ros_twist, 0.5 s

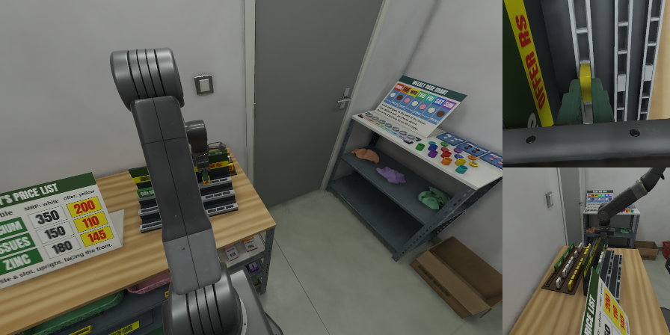R 562 -109 129, -1 0 -100, -99 13 1, 11. Base. Camera -91 -35 733, 68 -31 -66, -41 -91 0

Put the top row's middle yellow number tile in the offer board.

twist: {linear: {x: 0.000, y: 0.000, z: 0.000}, angular: {x: 0.00, y: 0.00, z: 0.00}}
gripper: {position: 0.026}
cmd_vel: {linear: {x: 0.000, y: 0.000}, angular: {z: 0.000}}
